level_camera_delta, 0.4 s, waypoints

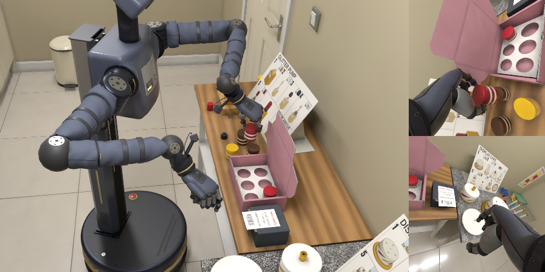R 43 986 904, 4 100 -3, 88 -5 -48, 38, tips 15 10 124, 14 83 125, 7 44 74, -10 40 66, -21 39 60. L 229 1021 1352, 18 94 29, -85 -1 53, 30, tips 16 -16 124, 17 -75 125, 6 -45 62, -10 -43 56, -22 -42 51. Base. Camera 1187, 2 62 78, 100 -4 0

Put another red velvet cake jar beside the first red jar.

R500500500500500500499t500500500i500500500m500500500r500500500l500500500 L523524355500501499485t503468491i503531490m500500500r500500500l500500500 B500500500
